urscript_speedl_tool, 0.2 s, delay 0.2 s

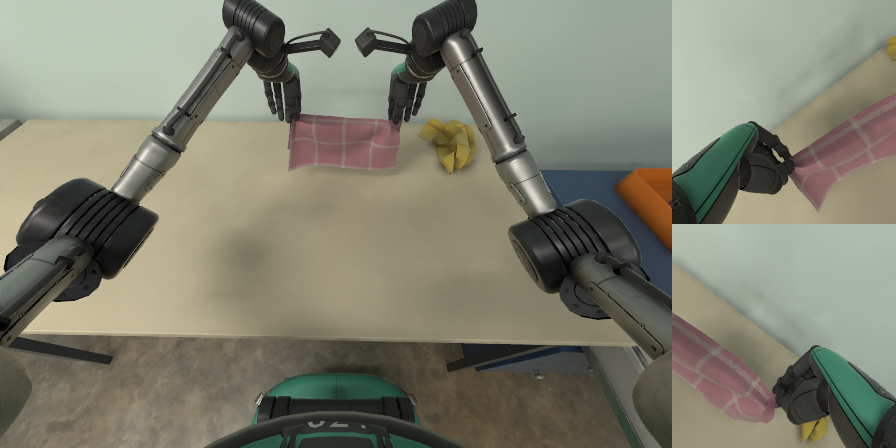R 132 310 519, 0 100 0, 2 0 100, 0, tips 13 40 122, 22 48 125, 3 48 126, -13 47 121, -27 49 109. L -95 309 521, -1 100 0, -1 0 -100, 0, tips 21 -48 121, 22 -60 126, 5 -35 119, -13 -47 122, -28 -49 109. Base. Head 0 45. Camera 1255, 0 81 59, 100 0 0

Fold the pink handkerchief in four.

speedl(in_tool([0.002, -0.109, -0.005, 0.00, 0.00, 0.00]), a=5) # right
rq_move(255) # right
set_thumb([0.000, 0.000, 0.000]) # right
set_index([0.000, 0.000, 0.000]) # right
set_middle([0.000, 0.000, 0.000]) # right
set_ring([0.000, 0.000, 0.000]) # right
set_little([0.000, 0.000, 0.000]) # right
speedl(in_tool([0.002, 0.113, -0.003, 0.00, 0.00, 0.00]), a=5) # left
rq_move(255) # left
set_thumb([0.000, 0.000, 0.000]) # left
set_index([0.000, 0.000, 0.000]) # left
set_middle([0.000, 0.000, 0.000]) # left
set_ring([0.000, 0.000, 0.000]) # left
set_little([0.000, 0.000, 0.000]) # left
set_base([0.000, 0.000, 0.00])
set_head([0.00, 0.00])
